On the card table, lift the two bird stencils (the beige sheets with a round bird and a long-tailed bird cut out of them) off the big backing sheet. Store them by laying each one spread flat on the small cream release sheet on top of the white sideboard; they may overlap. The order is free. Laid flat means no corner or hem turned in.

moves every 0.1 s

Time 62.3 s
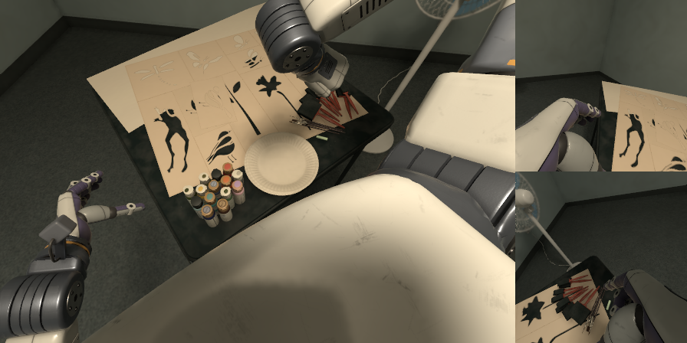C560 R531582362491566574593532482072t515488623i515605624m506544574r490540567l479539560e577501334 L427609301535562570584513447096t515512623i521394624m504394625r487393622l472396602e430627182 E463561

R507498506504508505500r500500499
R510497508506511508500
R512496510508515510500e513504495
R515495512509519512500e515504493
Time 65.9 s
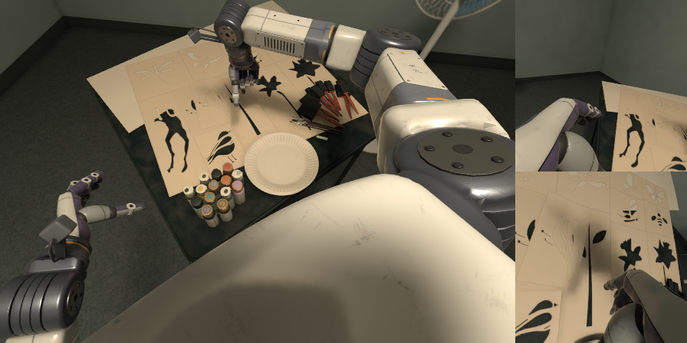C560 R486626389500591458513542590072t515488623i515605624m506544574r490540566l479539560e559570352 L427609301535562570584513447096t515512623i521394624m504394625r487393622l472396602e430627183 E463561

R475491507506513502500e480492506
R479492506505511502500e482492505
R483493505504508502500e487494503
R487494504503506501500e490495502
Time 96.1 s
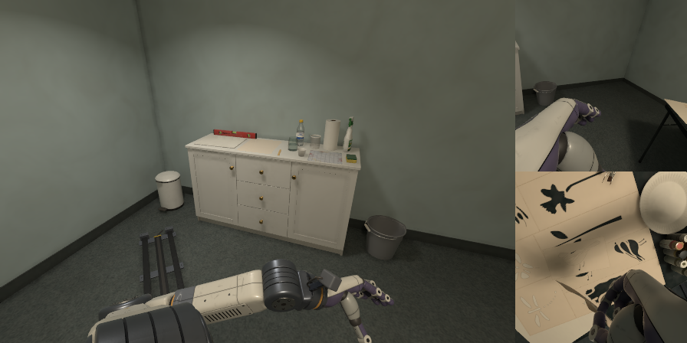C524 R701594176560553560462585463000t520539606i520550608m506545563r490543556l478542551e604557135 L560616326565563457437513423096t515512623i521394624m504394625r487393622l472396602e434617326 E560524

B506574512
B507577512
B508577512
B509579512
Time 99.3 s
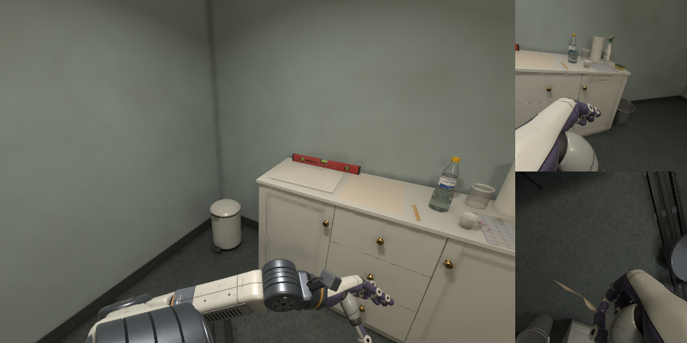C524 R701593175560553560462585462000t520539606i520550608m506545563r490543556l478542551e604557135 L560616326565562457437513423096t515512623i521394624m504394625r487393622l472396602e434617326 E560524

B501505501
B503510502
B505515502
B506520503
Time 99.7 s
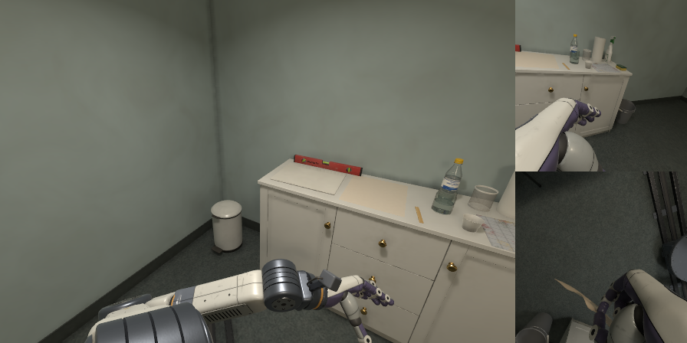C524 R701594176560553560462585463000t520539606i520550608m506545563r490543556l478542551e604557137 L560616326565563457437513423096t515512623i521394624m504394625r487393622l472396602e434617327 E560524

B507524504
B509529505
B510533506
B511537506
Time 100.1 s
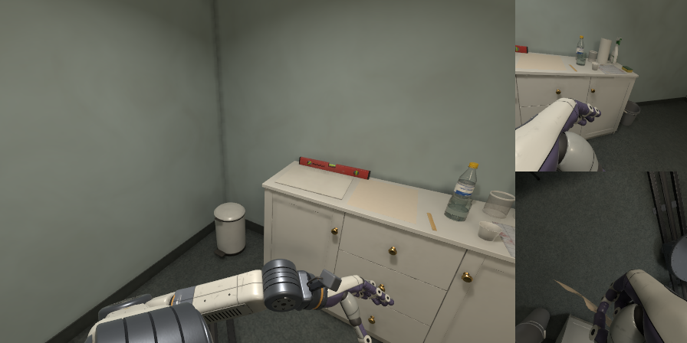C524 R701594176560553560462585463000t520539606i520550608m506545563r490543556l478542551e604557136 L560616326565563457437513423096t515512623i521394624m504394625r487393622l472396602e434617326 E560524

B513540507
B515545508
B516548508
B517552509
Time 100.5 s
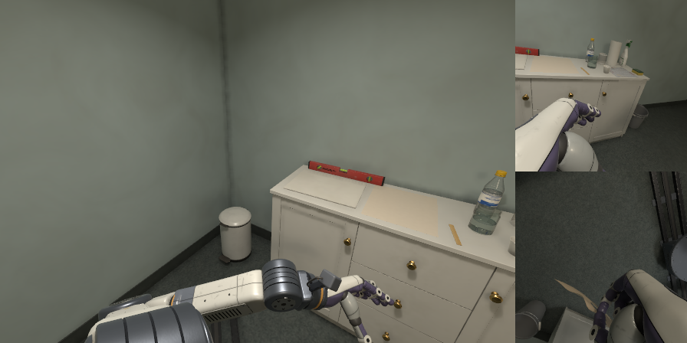C524 R701594176560553560462585463000t520539606i520550608m506545563r490543556l478542551e603557136 L560616326565563457437513423096t515512623i521394624m504394625r487393622l472396602e434617326 E560524

B519555509
B520558510
B522561510
B523563511
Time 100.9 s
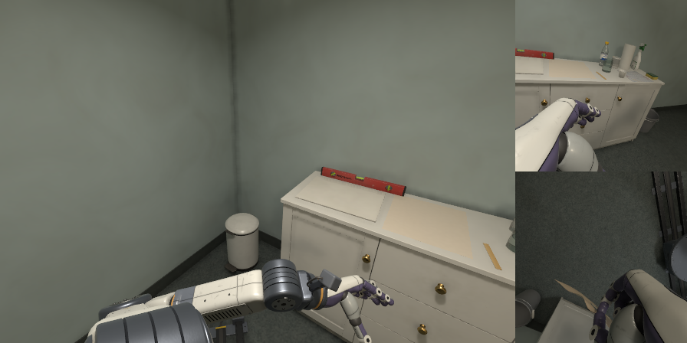C524 R701593176560553560462585463000t520539606i520550608m506545563r490543556l478542551e604557135 L560616326565563457437513423096t515512623i521394624m504394625r487393622l472396602e434617326 E560524

B525566512
B526567512
B527569512
B528571512
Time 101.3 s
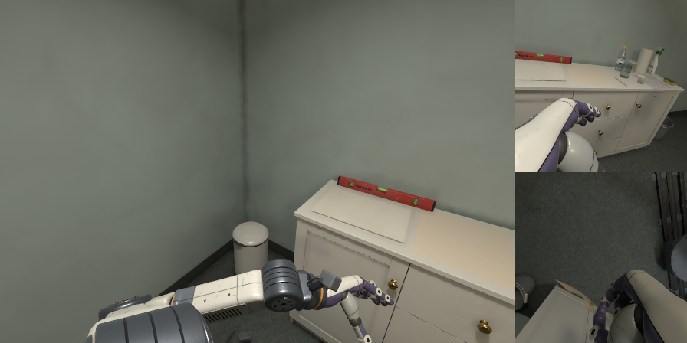C524 R701593176560553560462585462000t520539606i520550608m506545563r490543556l478542551e603557139 L560616326565563457437513423096t515512623i521394624m504394625r487393622l472396602e433617329 E560524

B530572513
B531572513
B531573513
B532573512
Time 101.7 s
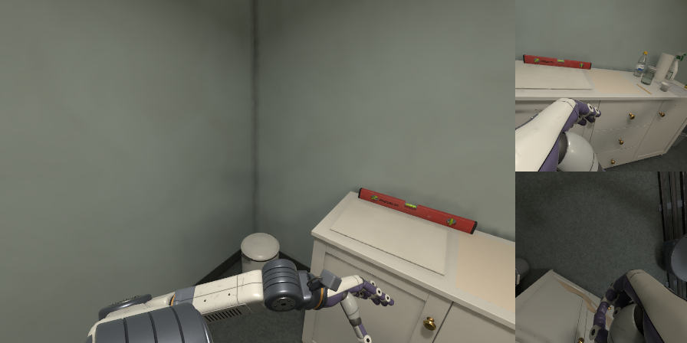C524 R701594176560553560462585462000t520539606i520550608m506545563r490543556l478542551e603557135 L560616326565563457437513423096t515512623i521394624m504394625r487393622l472396602e434617326 E560524

B534573513
B534573513
B534572513
B534570512
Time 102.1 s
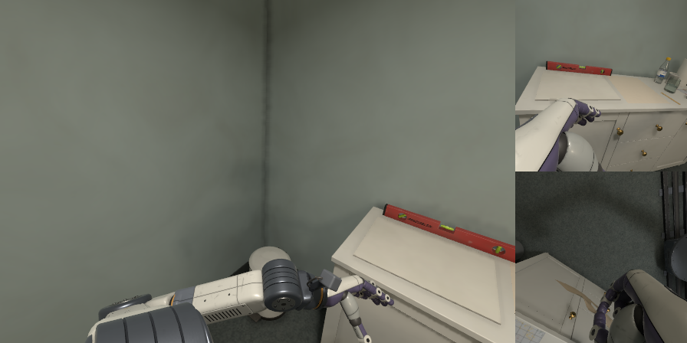C524 R701593176560553560462585462000t520539606i520550608m506545563r490543556l478542551e604557135 L560616326565563457437513423096t515512623i521394624m504394625r487393622l472396602e434617326 E560524

B535569512
B535567512
B534566512
B533564512
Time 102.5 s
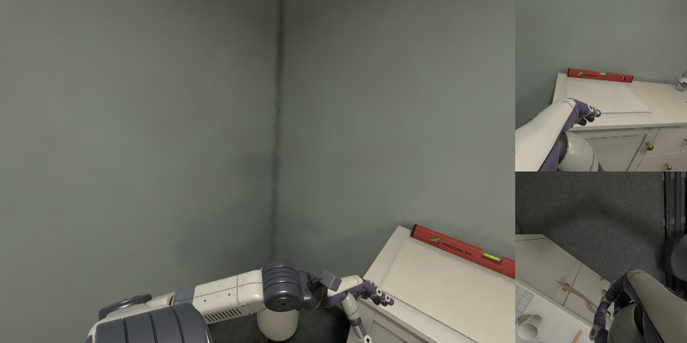C524 R701594176560553560462585462000t520539606i520550608m506545563r490543556l478542551e603557135 L560616326565563457437513423096t515512623i521394624m504394625r487393622l472396602e434617326 E560524

B534562512
B534559511
B532557510
B530554510
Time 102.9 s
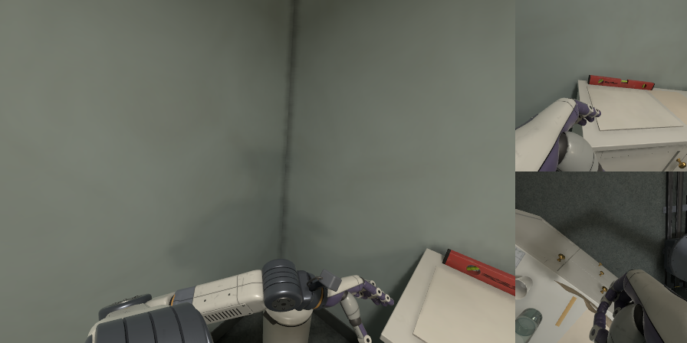C524 R701594175560553560462585462000t520539606i520550608m506545563r490543556l478542551e603557135 L560616326565563457437513423096t515512623i521394624m504394625r487393622l472396602e434617325 E560524

B530551510
B529547509
B527544508
B524540508
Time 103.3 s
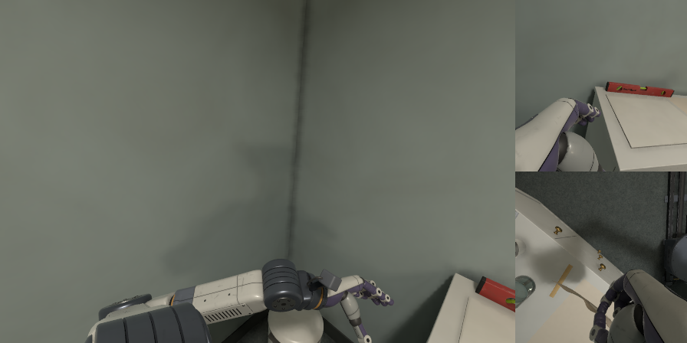C524 R701593175560553560462585462000t520539606i520550608m506545563r490543556l478542551e603557135 L560616325565562457437513423096t515512623i521394624m504394625r487393622l472396602e434617325 E560524

B523537507
B521533506
B519530505
B516525505
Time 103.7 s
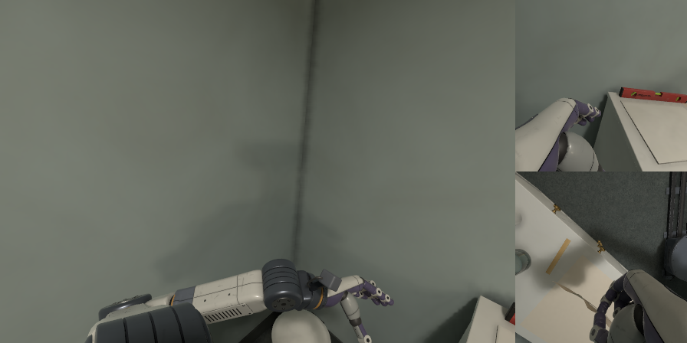C524 R701593175560553560462585462000t520539606i520550608m506545563r490543556l478542551e604557135 L560616326565562457437513423096t515512623i521394624m504394625r487393622l472396602e434617325 E560524

B514521505
B511517504
B508513502
B506509501
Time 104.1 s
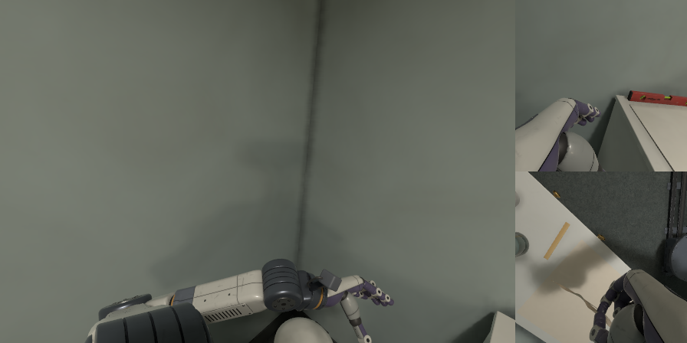C524 R701593175560553560462585462000t520539606i520550608m506545563r490543556l478542551e604557135 L560616326565562457437513423096t515512623i521394624m504394625r487393622l472396602e434617326 E560524

B504505501
hold
hold
hold
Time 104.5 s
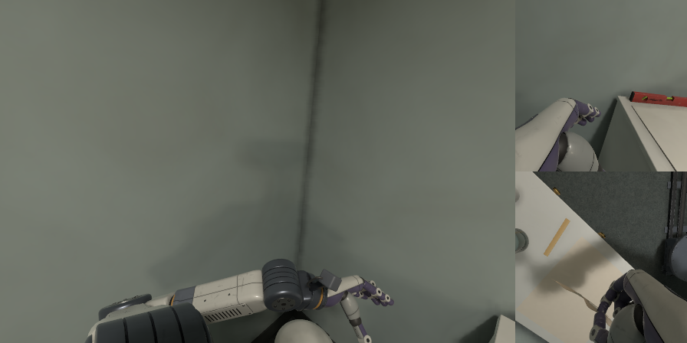C524 R701593176560553560462585462000t520539606i520550608m506545563r490543556l478542551e603557135 L560616326565563457437513423096t515512623i521394624m504394625r487393622l472396602e434617326 E560524

hold
hold
hold
hold
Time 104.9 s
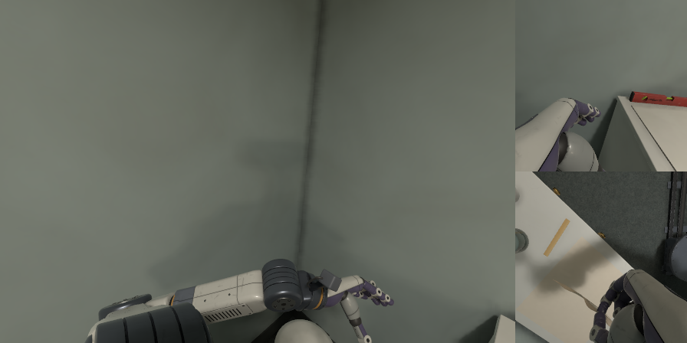C524 R701593176560553560462585462000t520539606i520550608m506545563r490543556l478542551e604557135 L560616326565563457437513423096t515512623i521394624m504394625r487393622l472396602e434617326 E560524

E494500
E477503
E449506
E417510
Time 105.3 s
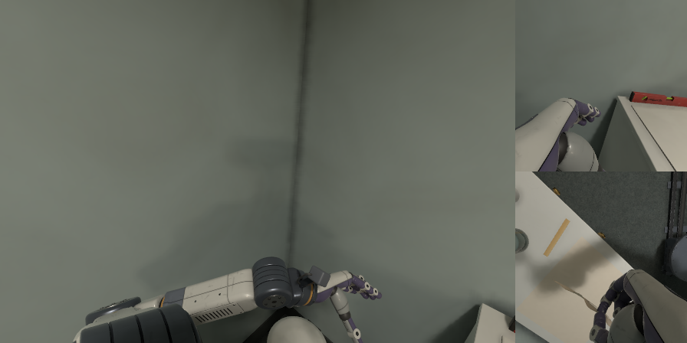C524 R703593185557553562464585461000t520539606i520550608m506545563r490543556l478542551e608557140 L556616328567563460441513421096t515512623i521394624m504394625r487393622l472396602e430617323 E557524

E386513
E361517
E343519
E333520
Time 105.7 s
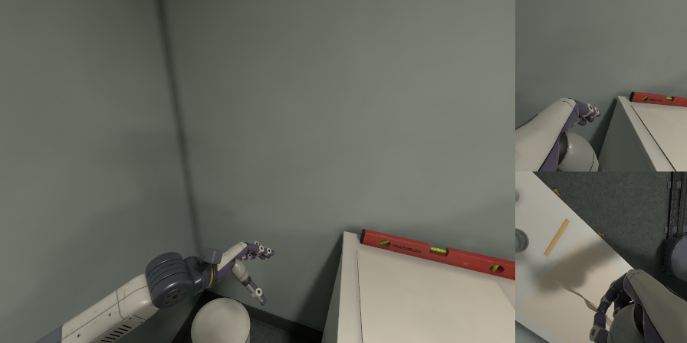C528 R695592298516553583490585448000t520539606i520550608m506545563r490543556l478542551e637556210 L494615343578563501491513401096t515512623i521394624m504394625r487393622l472396602e390616273 E526528

E332520
E338519
E354517
E378515
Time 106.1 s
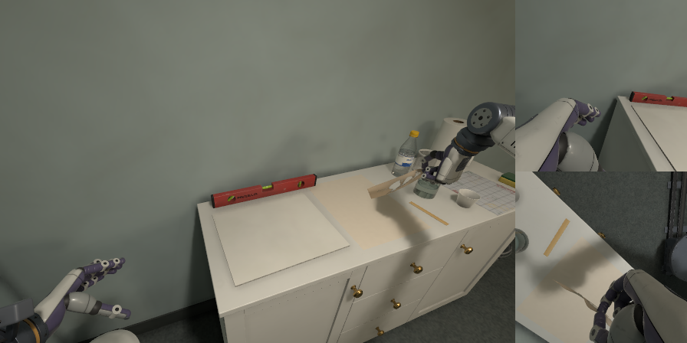C532 R620590397466553578521585451000t520539606i520550608m506545563r490543556l478542551e622554292 L429613320564563545549513414096t515512623i521394624m504394625r487393622l472396602e383614203 E491532

E408511
E442507
hold
hold
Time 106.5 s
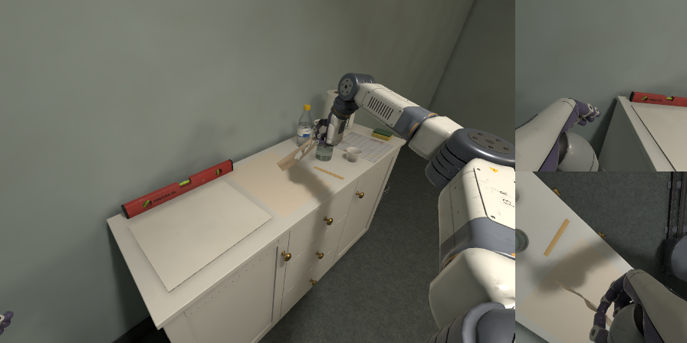C535 R546589431439553559538585463000t520539606i520550608m506545563r490543556l478542551e588553334 L399612287541563566578513439096t515512623i521394624m504394625r487393622l472396602e401613161 E469535

hold
hold
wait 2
R492504506501500501500
R484509513502500502500
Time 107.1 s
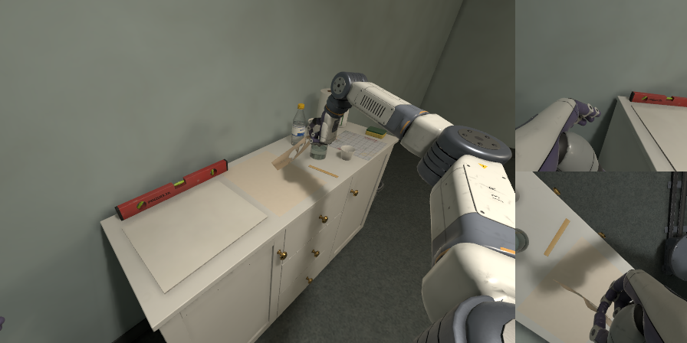C535 R543589432438553558539585464000t520539606i520550608m506545563r490543556l478542551e586553336 L398612285540563567579513440096t515512623i521394624m504394625r487393622l472396602e402613160 E468535

R477514519503500503500
R475515522503500504500
R474515522503500504500
R473515522504500504500
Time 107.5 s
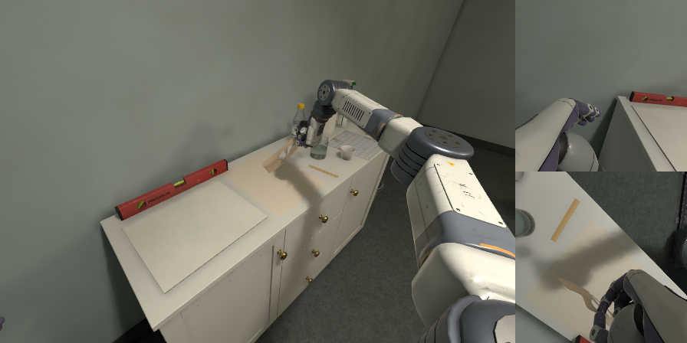C535 R532595441435547560534588468000t520539606i520550608m506545563r490543556l478542551e576556341 L398612285540563567579513440096t515512623i521394624m504394625r487393622l472396602e402613160 E468535

R474515521504500503500
R477515519503500503500
R483515514503500502500
R490516509
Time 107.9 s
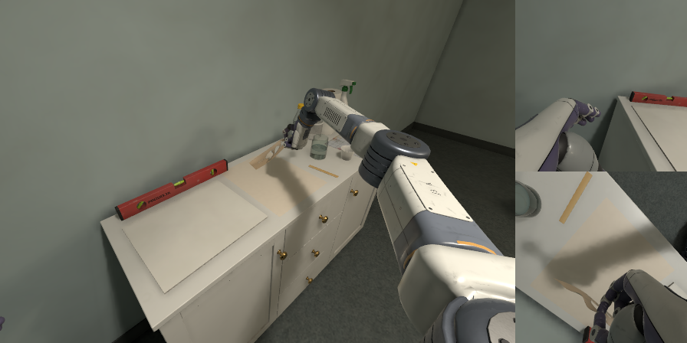C535 R523601448433542562531591472000t520539606i520550608m506545563r490543556l478542551e563559345 L398612285540563567579513440096t515512623i521394624m504394625r487393622l472396602e402613160 E468535

R496516504501500501500
R500515500
R503517497499501500500
R506517494499501498500
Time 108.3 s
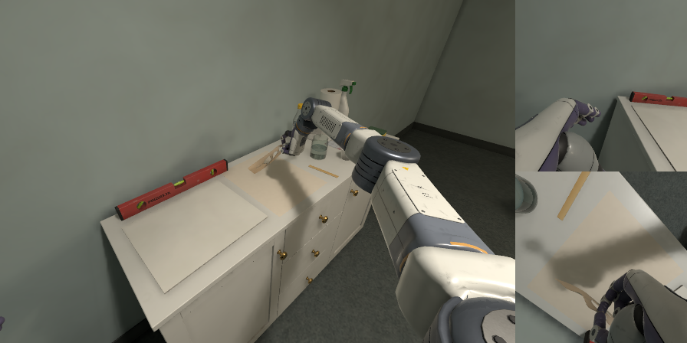C535 R522607449433541562530591472000t520539606i520550608m506545563r490543556l478542551e561562345 L398612285540563567579513440096t515512623i521394624m504394625r487393622l472396602e402613160 E468535

R508517491498500497500
R511517489498500497500
R512517488497500498500e517502495
R511517488497500497500
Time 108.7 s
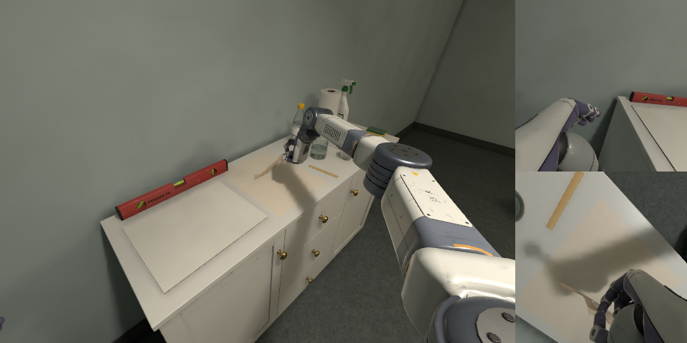C535 R526615445435545561533589469000t520539606i520550608m506545563r490543556l478542551e568565343 L398612285540562567579513440096t515512623i521394624m504394625r487393622l472396602e402613160 E468535

R509517489496500497500
R509518490496500496500
R508519490496499496500
R508519491496500495500
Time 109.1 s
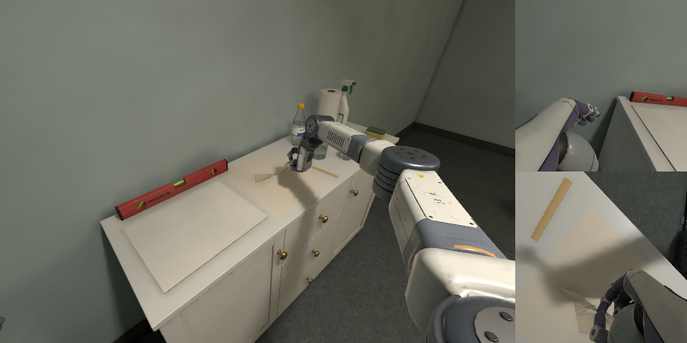C535 R530622441437551559538586465000t520539606i520550608m506545563r490543556l478542551e571566342 L398612285540563567579513440096t515512623i521394624m504394625r487393622l472396602e402613160 E468535

R508519491496500495500
R507518492496500496500
R506518492495500496500
R505517493495500495500
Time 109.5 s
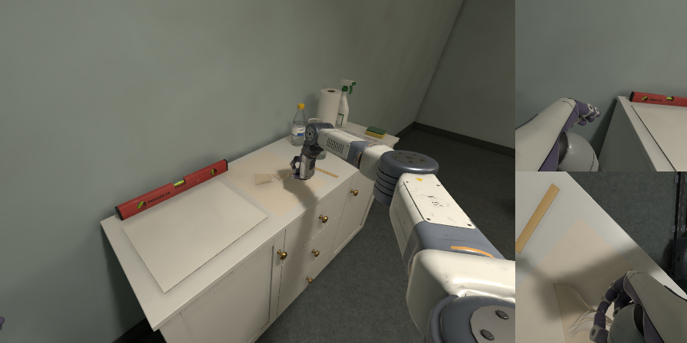C535 R533629438440558556542582461000t520539606i520550608m506545563r490543556l478542551e571568342 L398612285540563567579513440096t515512623i521394624m504394625r487393622l472396602e402613160 E468535

R504516494495500495500
R503516494496500495500
R503516494496500495500
R503514495496500496500
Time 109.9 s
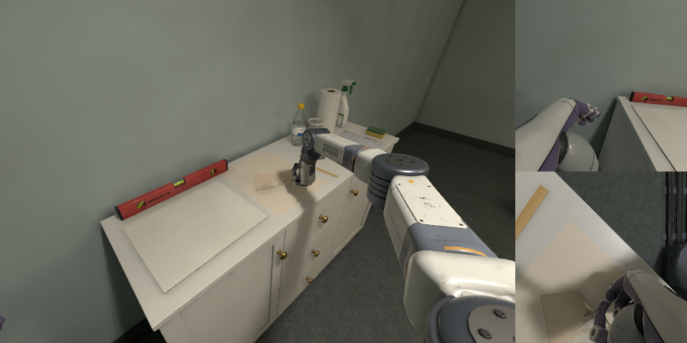C535 R534636435444565552548576456000t520539606i520550608m506545563r490543556l478542551e568570343 L398612285540563567579513440096t515512623i521394624m504394625r487393622l472396602e402613160 E468535

R502509497
R500504499499500499500
hold
hold
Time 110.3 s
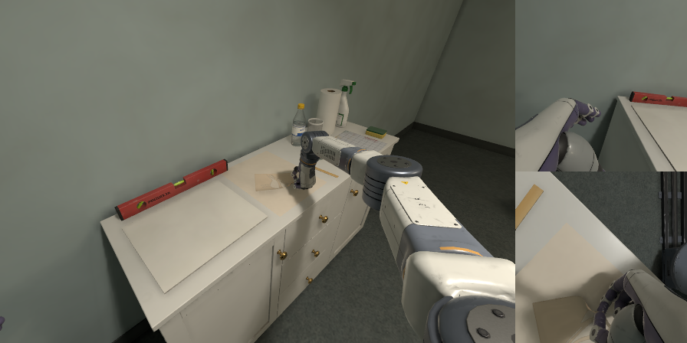C535 R535639434446568550550573454000t520539606i520550608m506545563r490543556l478542551e566571343 L398612285540563567579513440096t515512623i521394624m504394625r487393622l472396602e402613160 E468535

hold
hold
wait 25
R501501498497500497500
R501503496495500494500
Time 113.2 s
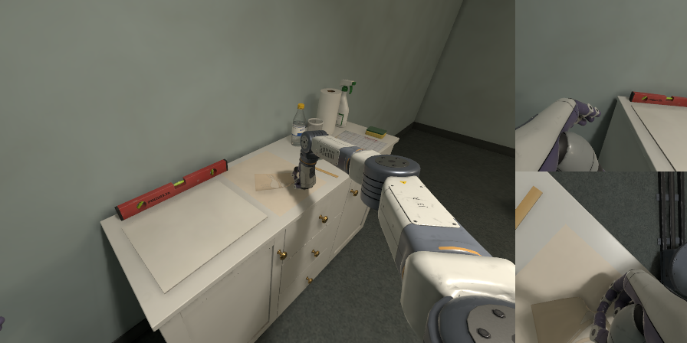C535 R535640433447569549551572453000t520539606i520550608m506545563r490543556l478542551e565571343 L398612285540563567579513440096t515512623i521394624m504394625r487393622l472396602e402613160 E468535

R500505494493500492500
R501507493492500491500
R501506493492500492500
R501504495494500494500
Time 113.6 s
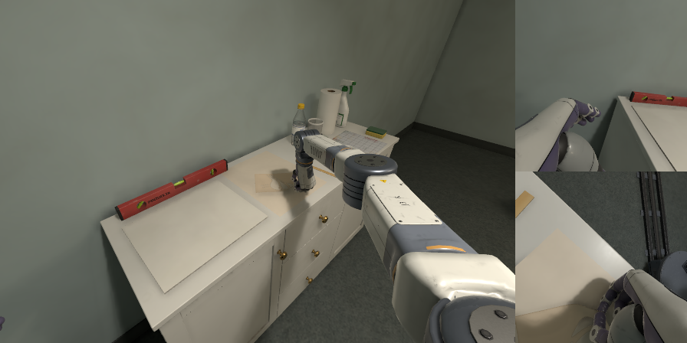C535 R536642430456580540559559445000t520539606i520550608m506545563r490543556l478542551e556571345 L398612285540563567579513440096t515512623i521394624m504394625r487393622l472396602e402613160 E468535

R500502497497500497500
hold
R500500500
hold
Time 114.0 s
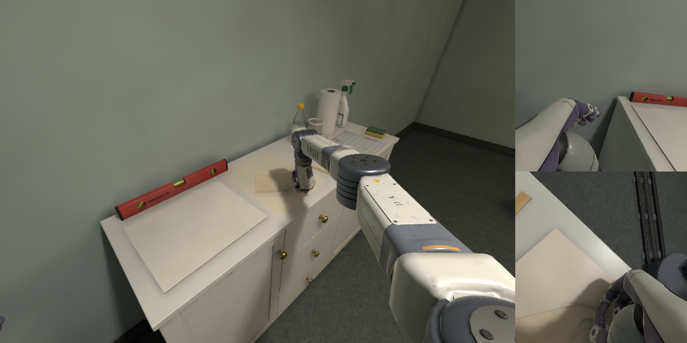C535 R536643430458582539560558444000t520539606i520550608m506545563r490543556l478542551e553572345 L398612285540563567579513440096t515512623i521394624m504394625r487393622l472396602e402613160 E468535

hold
hold
R501499500t499506497
R501498499t498501499i500499497m500499503r500498502l500499501
R502497499t498493501i499510499m500499504r500499504l501497504
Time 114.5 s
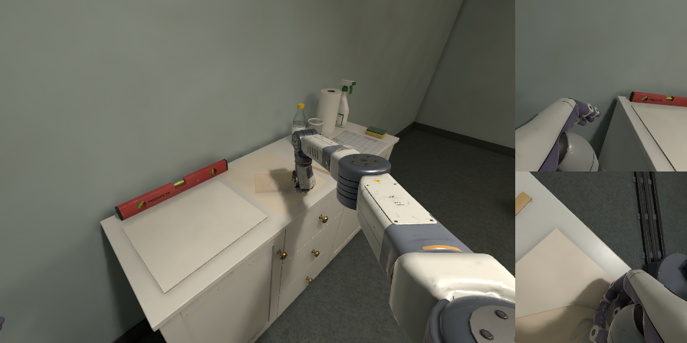C535 R536642430458582539560558444000t519539606i519550608m506545563r490543556l478541551e553571345 L398612285540563567579513440096t515512623i521394624m504394625r487393622l472396602e402613160 E468535

R502497499t498489502i498515500m500499510r500498509l500499506
R502497499t499489502i498514500l501499504
R502498498t500494501i499508501r500499505l501500502
R505497497t500498499m500500502r500500502l501500502
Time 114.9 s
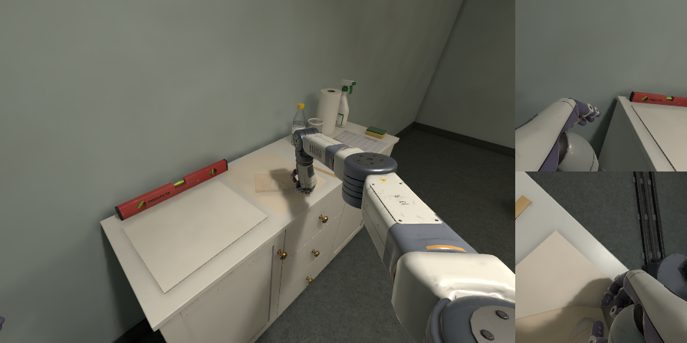C535 R537641429458582539560558444012t518528607i517566607m506543573r490541565l478539557e556571345 L398612285540563567579513440096t515512623i521394624m504394625r487393622l472396602e402613160 E468535

R508495495m500500501
R509492494m500500501r500500501l500500502
R508489494e520489497
R505484495
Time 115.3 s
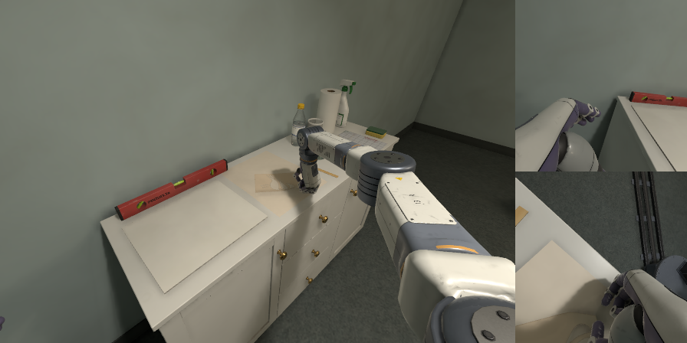C535 R540638427458582539560558444012t518528606i518566608m506543574r490540566l478539559e564568344 L398612285540563567579513440096t515512623i521394624m504394625r487393622l472396602e402613160 E468535

R503478497
R502478498
R501481500
R500489499
